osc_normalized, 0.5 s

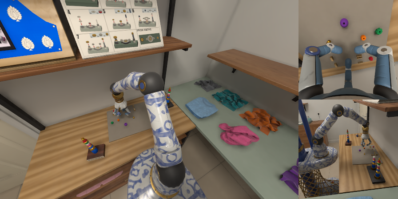R 551 82 865, 0 0 -100, 78 62 -1, 33, tips 0 -24 132, 22 12 133, -21 12 132. Base. Camera 14 115 1501, 65 -32 -69, -44 -90 0

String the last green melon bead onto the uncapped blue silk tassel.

[0.022, 0.569, -0.213, 0.000, 0.000, 0.000, 0.54, 0.000, 0.000, 0.000, 0.000, 0.000, 0.000, 0.000, 0.000, 0.000, 0.000, 0.000, 0.000]
